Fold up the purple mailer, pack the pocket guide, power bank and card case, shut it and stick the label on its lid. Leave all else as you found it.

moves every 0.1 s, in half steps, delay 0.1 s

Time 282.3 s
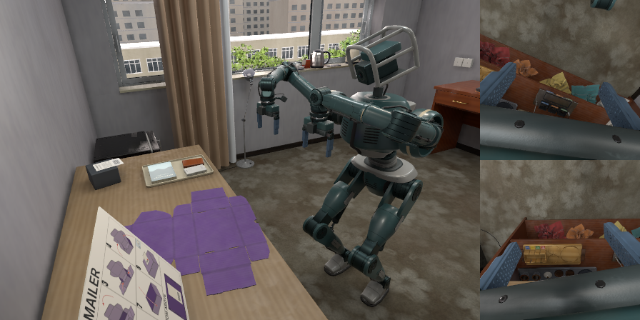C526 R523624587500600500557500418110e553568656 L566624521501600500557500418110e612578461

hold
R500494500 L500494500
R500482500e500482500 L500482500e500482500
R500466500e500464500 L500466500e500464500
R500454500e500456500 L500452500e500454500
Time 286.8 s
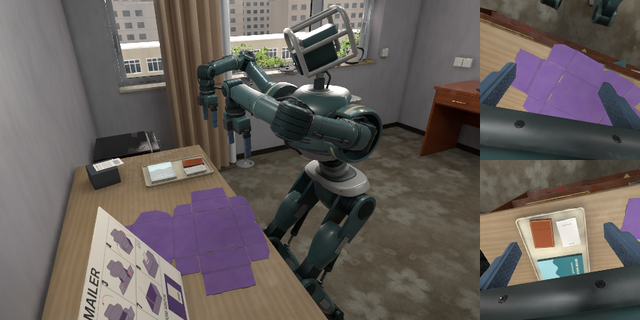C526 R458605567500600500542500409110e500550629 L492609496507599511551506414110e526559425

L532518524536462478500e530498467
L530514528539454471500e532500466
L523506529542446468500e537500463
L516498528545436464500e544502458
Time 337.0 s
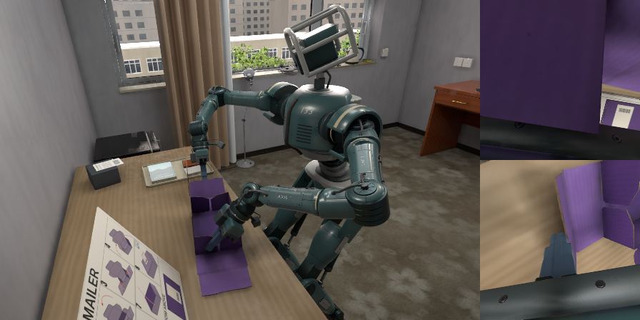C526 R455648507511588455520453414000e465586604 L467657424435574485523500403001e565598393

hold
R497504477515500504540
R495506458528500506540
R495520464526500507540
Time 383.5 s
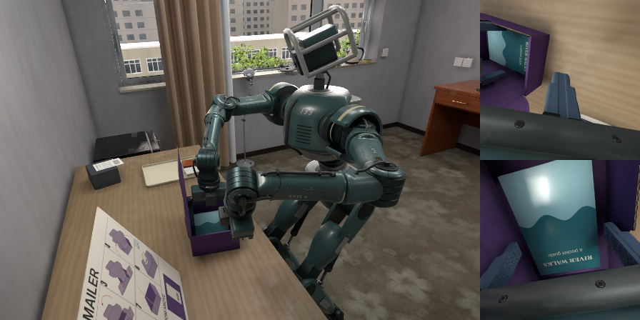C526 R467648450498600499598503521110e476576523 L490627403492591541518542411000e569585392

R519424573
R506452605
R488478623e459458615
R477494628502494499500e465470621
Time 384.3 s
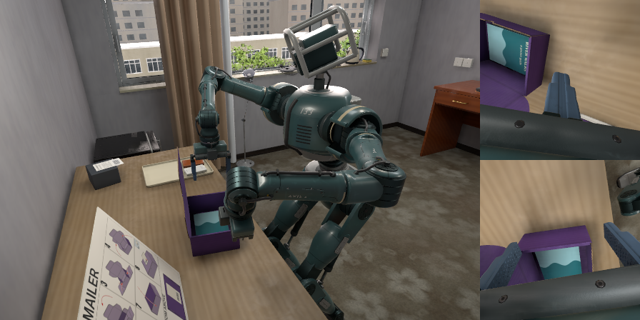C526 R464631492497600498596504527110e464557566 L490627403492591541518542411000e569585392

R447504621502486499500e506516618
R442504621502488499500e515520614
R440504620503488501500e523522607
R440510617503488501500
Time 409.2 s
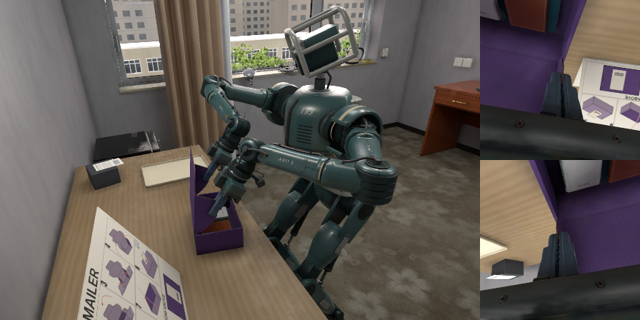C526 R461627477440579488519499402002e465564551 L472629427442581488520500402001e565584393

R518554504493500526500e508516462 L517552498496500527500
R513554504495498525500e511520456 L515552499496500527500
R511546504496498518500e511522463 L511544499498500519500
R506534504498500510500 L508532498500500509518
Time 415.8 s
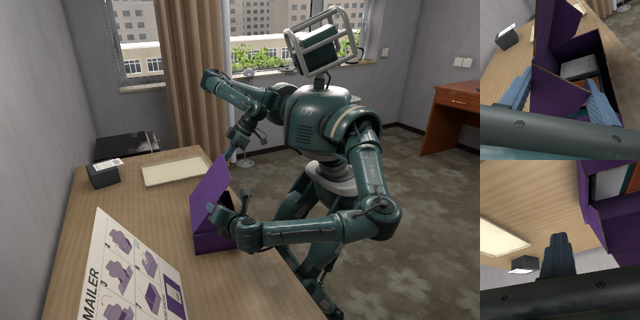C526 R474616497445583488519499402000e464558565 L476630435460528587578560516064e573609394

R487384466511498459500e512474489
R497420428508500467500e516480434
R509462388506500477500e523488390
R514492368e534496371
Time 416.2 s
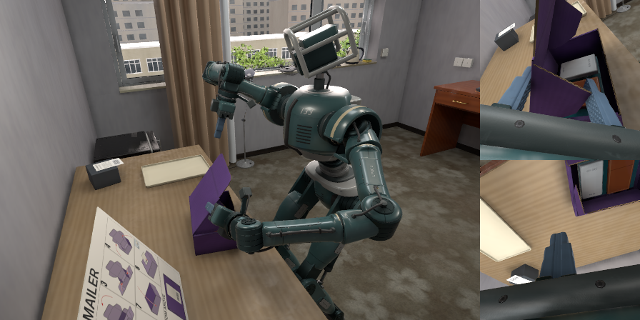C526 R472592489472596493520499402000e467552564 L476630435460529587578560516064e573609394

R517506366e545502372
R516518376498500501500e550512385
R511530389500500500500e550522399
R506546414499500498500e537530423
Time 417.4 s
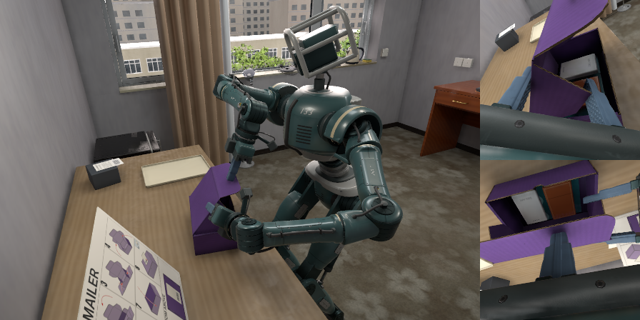C526 R484613449462592492520500402000e481560525 L476630435460528587577561516064e573609394

R479558495495500525500e509506487
R468544494495500525500
R460530491496500522500
R461518493496500520500
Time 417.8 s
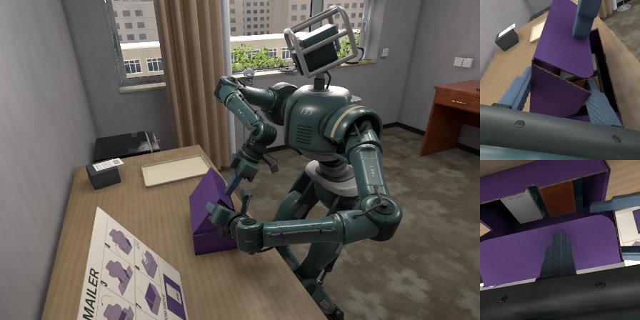C526 R480624448445583488520499402000e482561522 L476630435460528587578561516064e573609394

R468506494496500515500
R482500496
R495500498499500503500
R497500499
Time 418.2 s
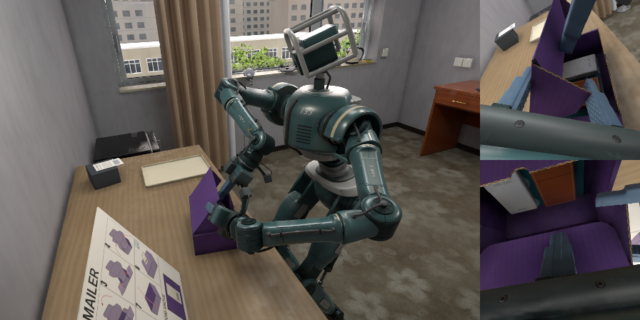C526 R474626447436576486520500402000e483562521 L476630435460529587578560516064e573609394

hold
L500506500496500497510
L502506499496500497508
R500500500 L504506498494504496500
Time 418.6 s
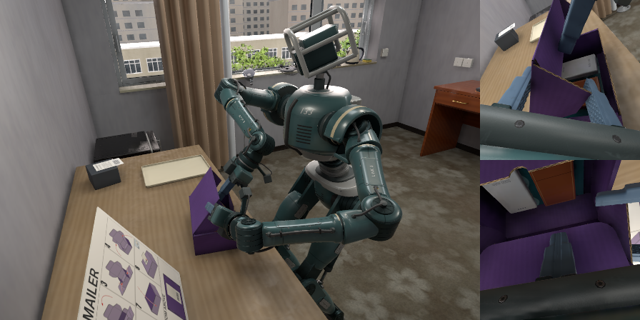C526 R474626447436576486521500402000e483562521 L476630435460529587578560516064e573609394

R507500501501500497500 L504504494480524496500
R513500503501500493500 L504504485466544495500
R515502504502500490500 L500504482463548494500
R516502505503500492500 L495506482463546494500
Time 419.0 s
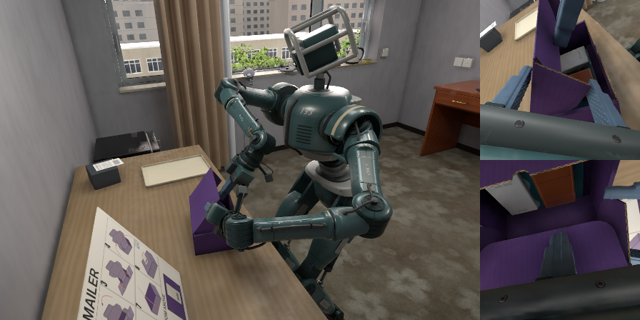C526 R475626447438577487520499402000e482562521 L477631433475541588580560494072e565607395

R518500504503500492500 L491510482466542495500
R518504504501500493500 L489512483468536498500
R522522504502500495500 L499522489476522519500
R528538506502500495500e505512488 L511530499484508539500
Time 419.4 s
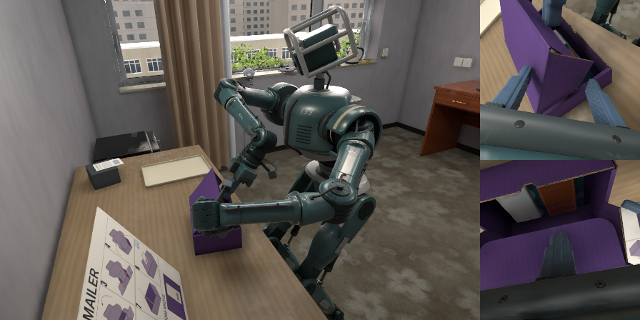C526 R479627448443581488520499402000e482563521 L475632429503563578573551456072e547600400

R527540504 L516532501489500544500
R517536503 L512526501490500538500e567510477
R511532504 L507522501494500532500
R508526503499500498500 L505520502496500527500
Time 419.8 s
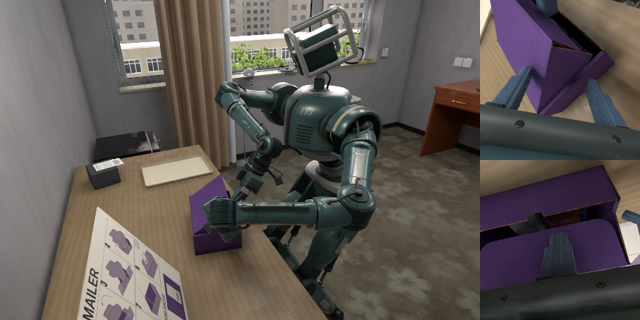C526 R484635449445582488520500402000e483566519 L477639428486569571555565448072e560603396

R507522501501500497500 L504518500496500524500
R504518500 L503514501496500520500
R502510499 L503508501496500511500
hold
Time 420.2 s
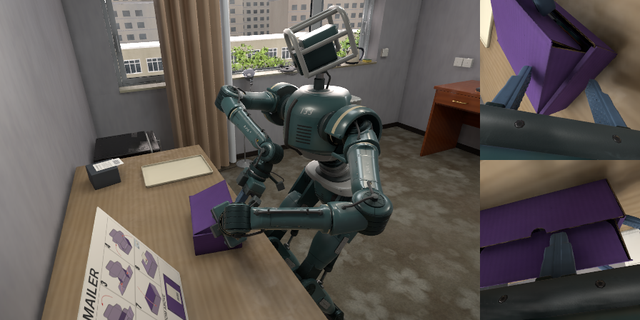C526 R486640449446583488520500402000e483569518 L478642429474567569542572446072e568605394

hold
R515482517500500500522 L505514502497500517500
R530462537 L510526502493500535500
R521452568e480454541 L513528503490502538500
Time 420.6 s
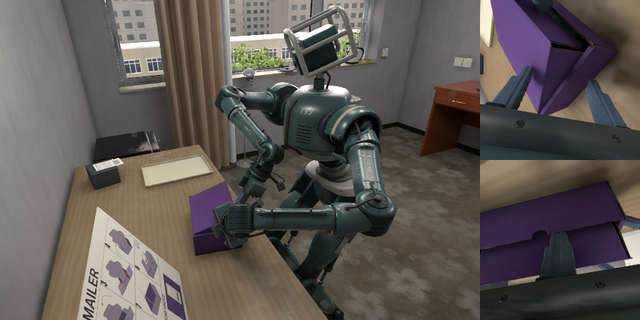C526 R487639451446583488520500402001e483568519 L478644429469566568538574445072e571606394

R502454597e464448567 L510524502492502533500
R485462613504496503500e458454582 L505520502494500523500
R476472617508492507500e461460587 L503518501496500515500
R467480617513484513500e470464587 L502516499497500513500
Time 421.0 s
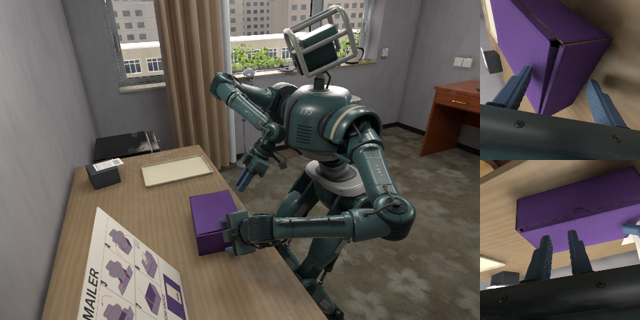C526 R489629469445582488522500402022e476558532 L480649429454560565518578440072e581609393

R457484614521476519500e479466587 L502514499496500511500
R438488603523470524500e481472590 L503510501
R419494588523470524500e482480594
R405500573523470524500e484490598 L503510501499502498500
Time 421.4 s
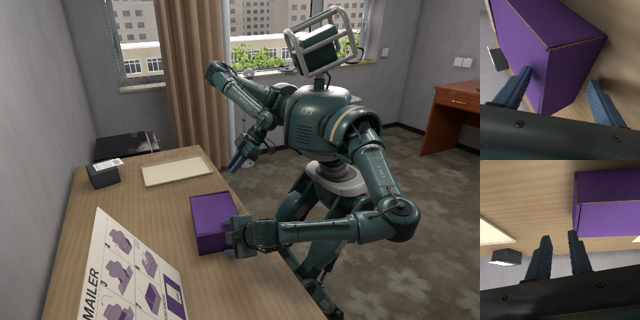C526 R480625494436576487537516409022e471550552 L480651429449557564512579440073e583610393

R397504563523470524500e490498595
R392504557523470524500e494502595
R391504555523470524500e491522603
R392504552522470525500e485558622
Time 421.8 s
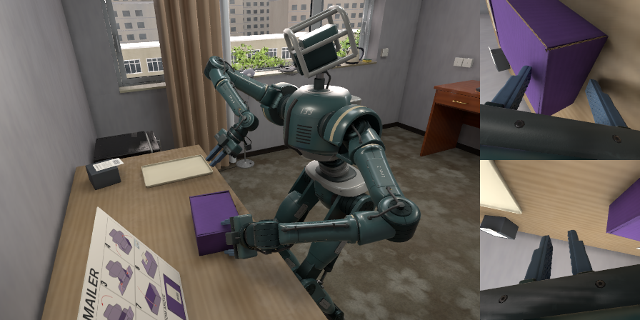C526 R457625509426566484552539424022e468549574 L480651429449556565512579440073e583610393

R392506552522468525500e491586632
R390506553522470525500e506594631 L504508500
R392504552520470526500e523592621
R392502552521470528500e534584608
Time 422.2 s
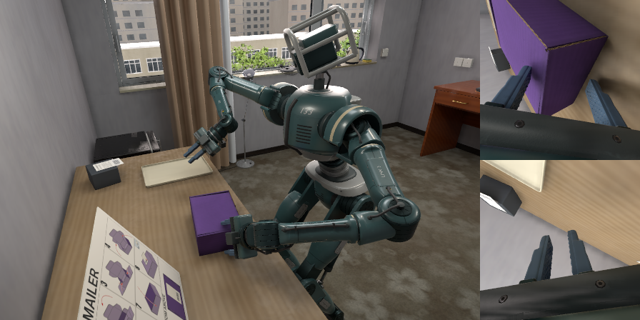C526 R434627521420556477558560445022e467565601 L480651429449556565512579440073e583610393

R391502555522470527500e540570588
R391504555522470525500e539548568
R391504555522470525500e531524543
R392504552522470525500e520516526
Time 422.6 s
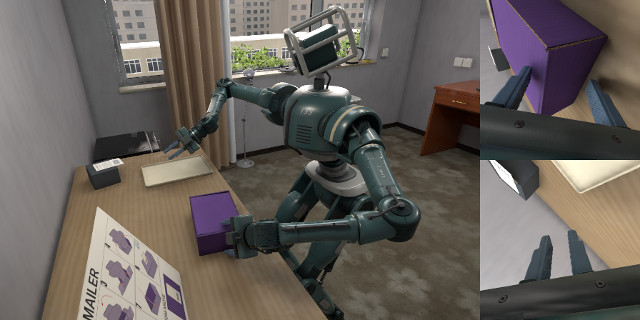C526 R410628534417546467555578470022e475580620 L480651429449556565512579440073e583610393

R392504552521470523500e509520513
R392504552521470523500e497514499
R394504551519470524500e489508488
R393504550519470524500
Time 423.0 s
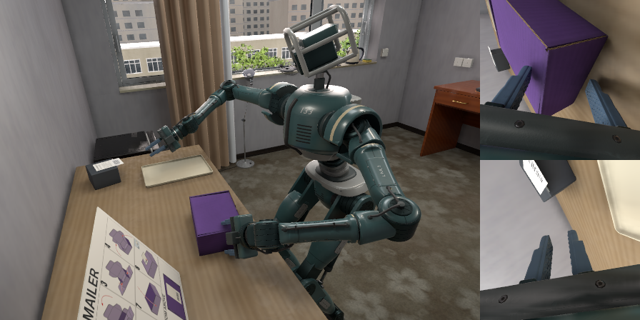C526 R386629546418538456543590496022e478583624 L480651429449556565512579440073e583610393

R396502548520470521500
R422504537514478515500
R453502522509488509500
R477500507503494505500
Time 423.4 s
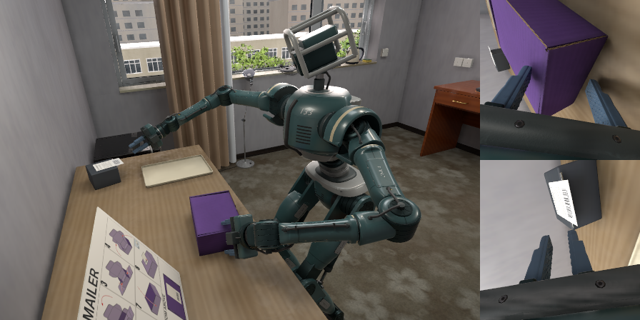C526 R366630557424533444528595517022e473589618 L480651429449556565512579440073e584610393

hold
hold
hold
R499498498
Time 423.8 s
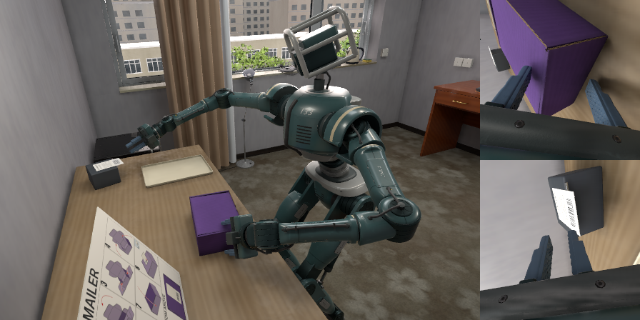C526 R363630558424532443525595520022e472591616 L480651429449556565512579440073e584610393

hold
R495506494498500505500 L503498496495502498460
R486516489491500513500 L504478491488502495460
R479524490485502519500 L504458485483502493460
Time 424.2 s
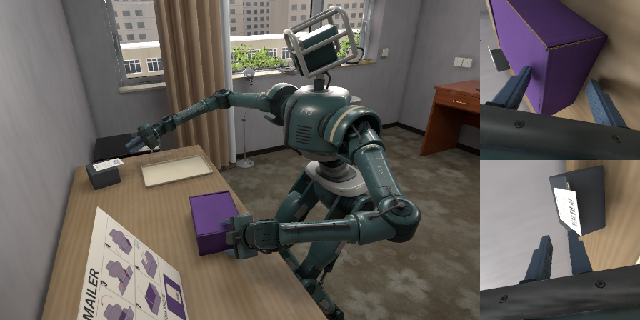C526 R362630558424530443523595519022e472593616 L481651429449557564512579439072e584610393

R476528492482502522500e500588469 L504446473479508486466
R473532491480502526500 L509438455472516471500
R472530489482504522500 L508430445466520463500e428450496
R476520492 L502422445461522459500e410440503
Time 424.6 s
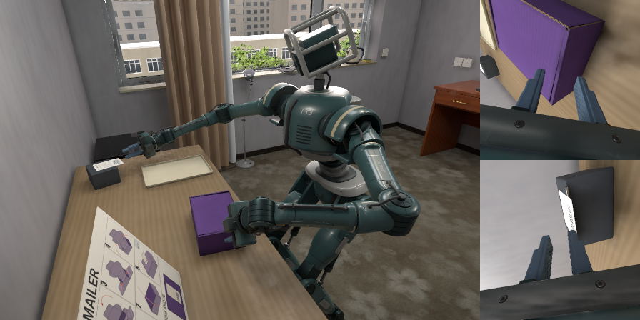C526 R357636555420510440508599507022e471611608 L482640423461573557516566427035e579603392

R478502488 L496426457465520462500
R481498485501500502500 L490442476474514471500
R485498483498500501478 L488464490485508483500
R490500489500500500500 L494484496494504492500
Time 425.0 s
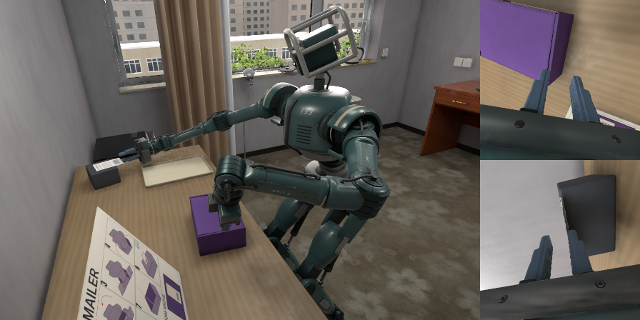C526 R353639554419504441503600503022e468616599 L481624413489591539518541410028e560592394

hold
hold
hold
hold
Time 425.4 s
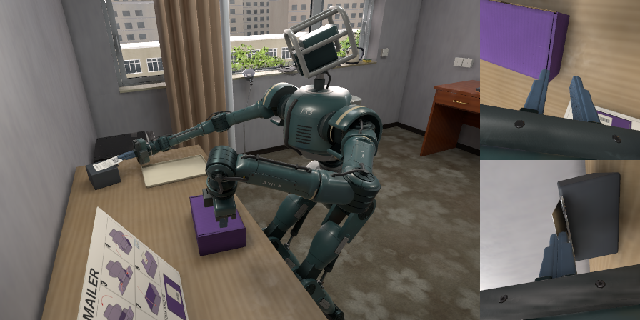C526 R352639552419504441503600503000e467616597 L481622413493593537518537409028e557590395

hold
hold
hold
R500478500
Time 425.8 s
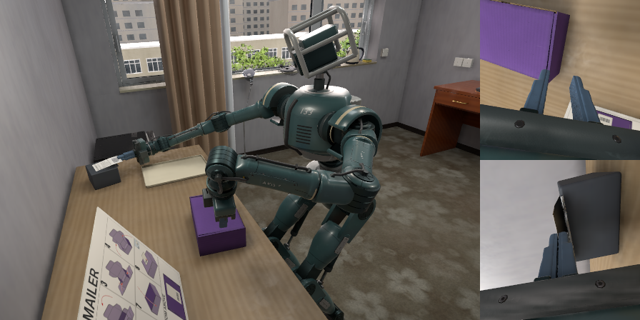C526 R352639552419504441503600503000e467616596 L480622413493593537518537409028e557590395

R503452501
R513426495 L500500500
R526416485
R552444465499506498500
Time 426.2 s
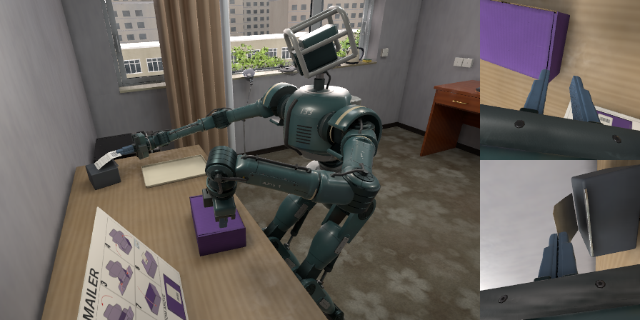C526 R353629552419504441503600503000e468611603 L480622413493593537518537409028e557590395

R574478447501512497500
R587496436503516496500
R588500435501518497500
R587502438501520497500e533574486
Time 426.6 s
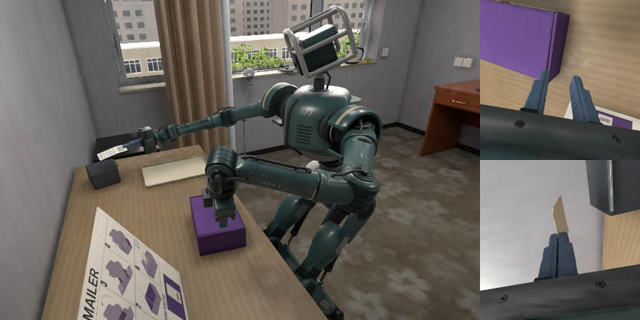C526 R367622541415507448506600504000e476617612 L480622413493593537518537409028e557590395

R587502441501520497500e524558477
R589500437500520496500e518556464
R588504435500520496500
R587506434500520496500
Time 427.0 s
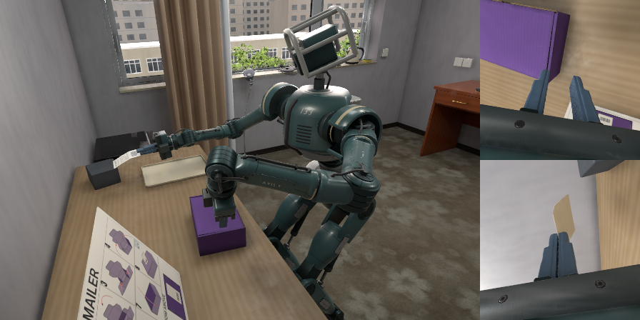C526 R387622528408510462510599504000e482631608 L480622413493593537518537409028e557590395

R587504434500520496500
R590504434501518497500
R592504434501516497500
R592504434501510497500
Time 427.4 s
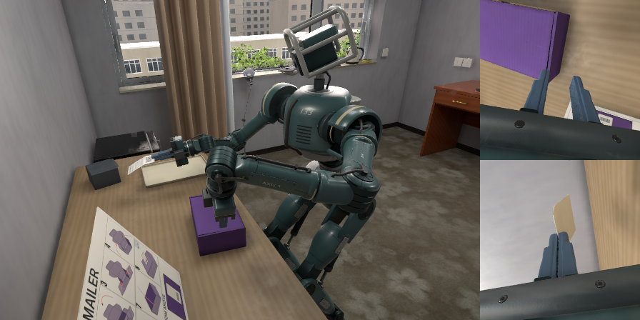C526 R406623514404513476513599503000e484643593 L480622413493593537518537409028e557590395

R591504432e517526431
R592506434e519522436
R592504434
R592504434
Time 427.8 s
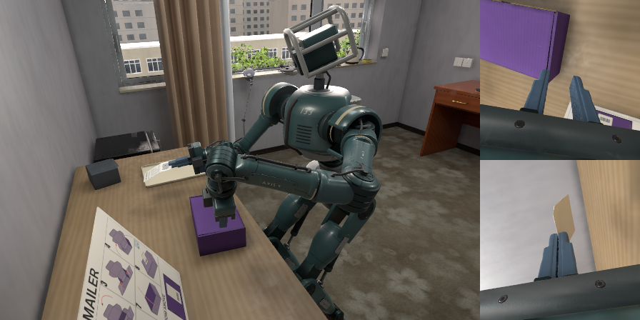C526 R426624499403515480514599503000e488649577 L480622413493593537518537409028e557590395

R592504434
R591504436
R591504436
R593504435e537504427
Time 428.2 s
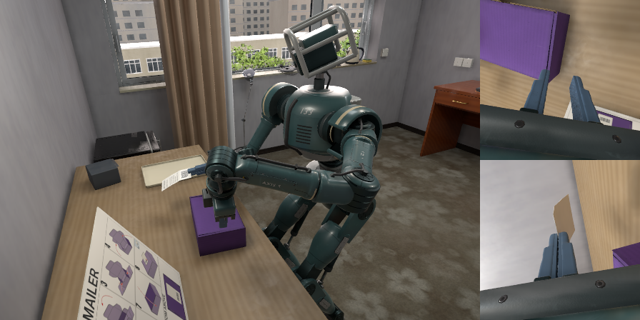C526 R447625484403515480514599503000e496654561 L480622413493593537518537409028e557590395

R593504435e537500427
R590504434e543496429
R588504435e549492433
R574504447e542492445
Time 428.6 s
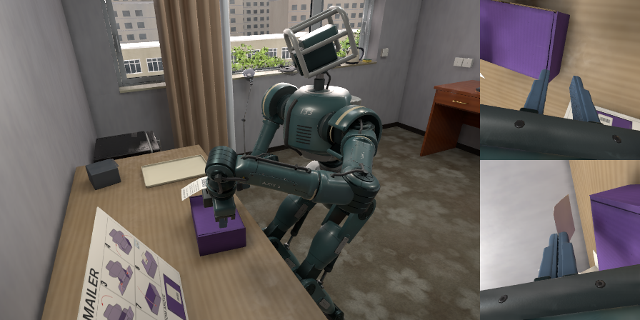C526 R467626470403515480514599503000e504654545 L480622413493593537518537409028e557590395

R555504463499500498500e522490460
R529502481e504490478
R508500494
hold
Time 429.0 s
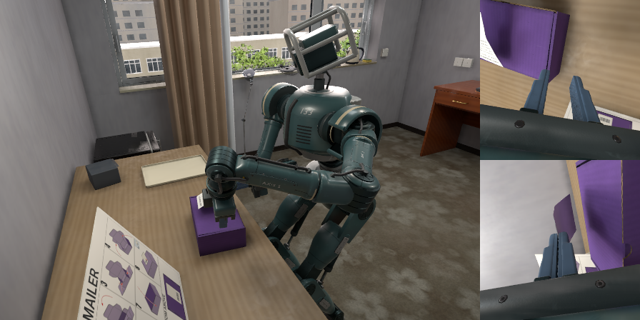C526 R479627461403515480515599503000e510652535 L480622413493593537518537409028e557590395

hold
hold
hold
R500528500500496500500 L481508539490500498500
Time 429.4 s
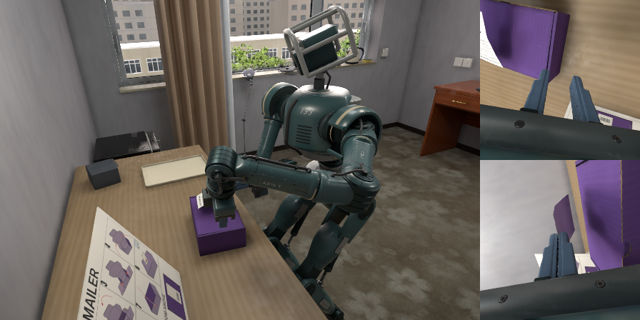C526 R479627461403515480515599503000e510652535 L480622413493593537518537409028e557590395

R501556497500492500500 L462516580482498496500
R500556500 L452518596479498495500
R500540500 L455518592479496495500
R499534498 L456520591479496495500e432490539
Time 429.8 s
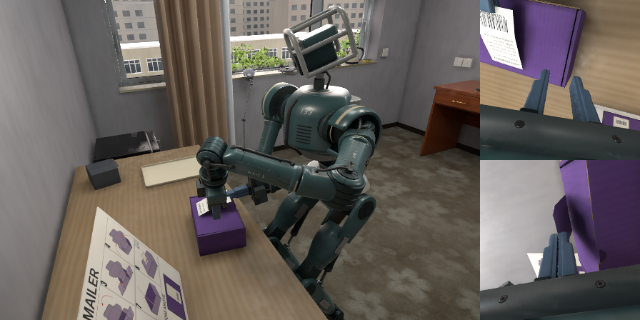C526 R479635461404515477515599503000e510654540 L474625427495596527520527406028e549590399

R499530498 L458524590480498496500e430488544
R500518500 L463538586480498496500
L469554576480496496500
L478564558482498496500
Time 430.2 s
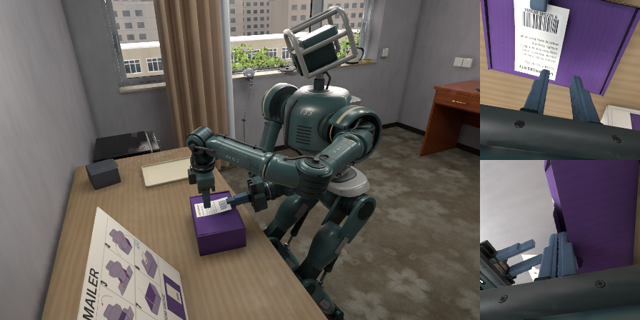C526 R479641460404515477514599503000e511656542 L465631446498599511523511403028e534589408

L487566540485498496500
L495550521
R500498500500500500512 L499530507
R500494500 L501520502
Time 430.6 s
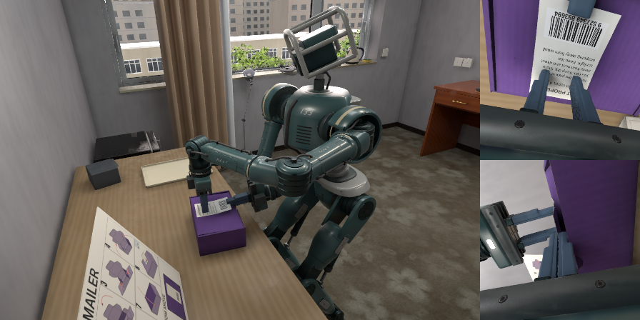C526 R479641461404515477515599503000e511656542 L462643456500600499525499403028e526593416

R502492499 L500520500
R503498501
hold
R502500499
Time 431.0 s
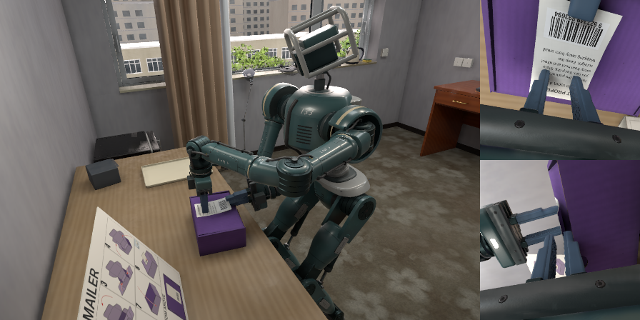C526 R479640461404514477514599503012e511655542 L462643456499600499525500403028e526593416

hold
hold
hold
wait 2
R496500500
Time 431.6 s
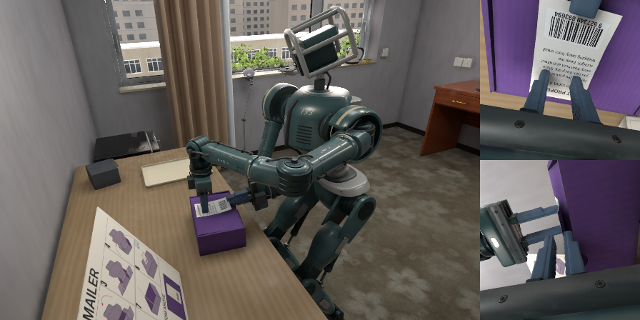C526 R479640461404515477514599503012e511655541 L462643456499600499525500403028e526593416

hold
L501520502
R497502499
hold
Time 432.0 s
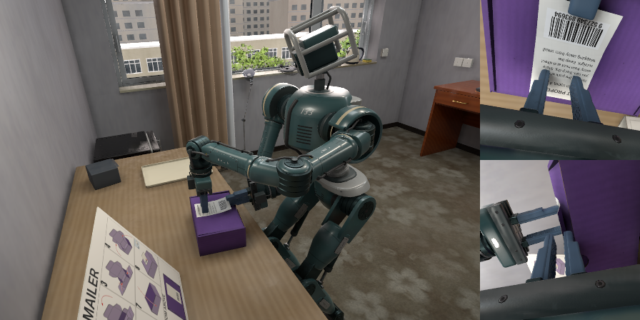C526 R479640461404515477514599503012e511655542 L462643456499600499525500403028e526593416

R501502502
R514498520
R524494544501500497500
R509484567504500489500e518520545
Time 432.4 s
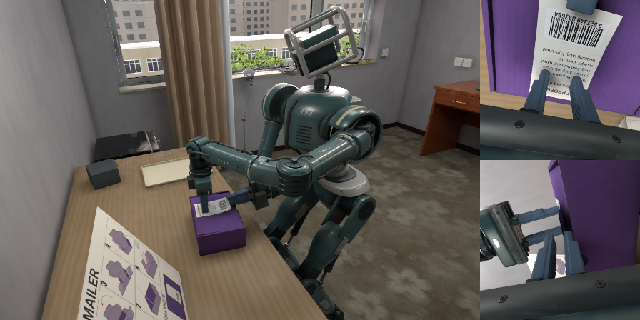C526 R481639462404515477514599503012e511656543 L462643456499600499525500403028e526593416

R483474582505500479500e528524551
R463470586508500471500e522518543
R450472583509502469500e513510525 L501518502
R441472579509502469500e511504508 L501504502
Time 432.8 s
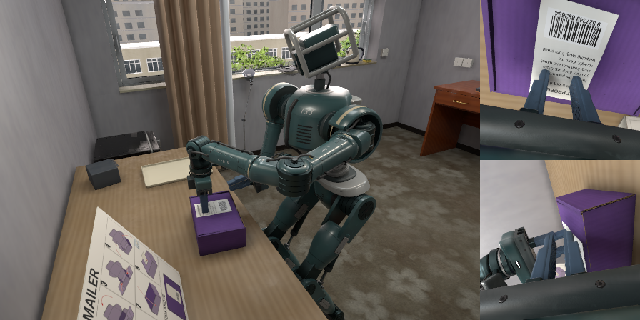C526 R479634479407529477528596507012e516660552 L462643456499600499525500403028e526593416

R436474577509502469500e501500493 L506490504
R435472575507502474500e494496487 L534486510
R441472570504502482500e488492490 L559488515
R455480554503502492500e495496494 L546506511
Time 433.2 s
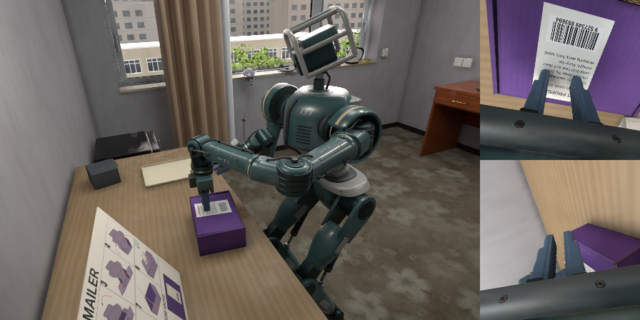C526 R466629496417551479550586512012e516661552 L465642457500600500524500403028e528592414

R469488536501502497538e497498499 L515522504
R482494518e498498501 L502526499
L500518500
L500504500
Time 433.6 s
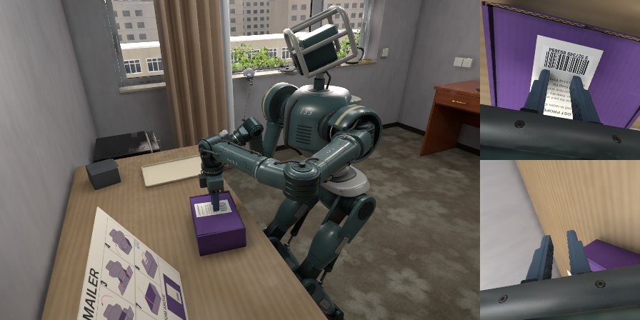C526 R459625505419555480554583512024e515660552 L471644458499600500525500403028e531593412

L505488502
L536484509
L562490516
L547508512
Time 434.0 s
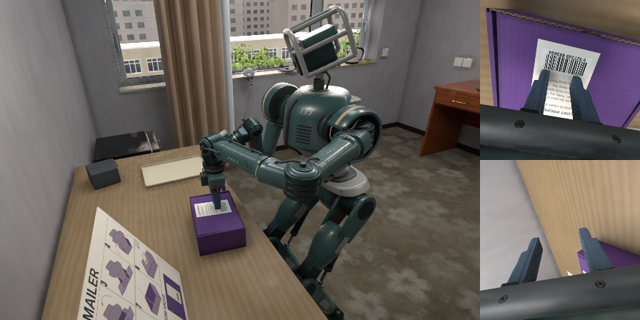C526 R459625505419555480554583512050e515660552 L474642459500600500524500403028e532593410

L516520505
L503524501
L499518498e500500500
L499500498
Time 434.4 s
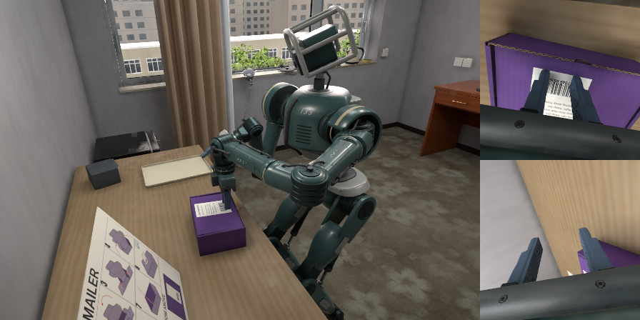C526 R459625505419555480554584512050e515660552 L480644460499600500524500403028e535595408

L503476496501500497522
L507438483
L514414466
L522424442
